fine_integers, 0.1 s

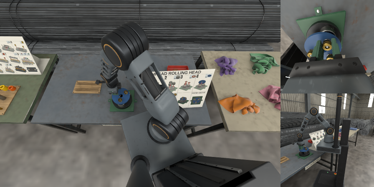R 405 180 116, 0 0 -100, 94 -33 0, 26. Base. Head -20 63. Camera 0 145 800, 43 -16 -89, -34 -94 0
40455,17974,11570,-25564,-18201,16,2562,0,0,0,-3510,10948

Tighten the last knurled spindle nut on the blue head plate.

40403,17889,11566,-29451,-10836,2,0,-13,1,-3,-3496,10921
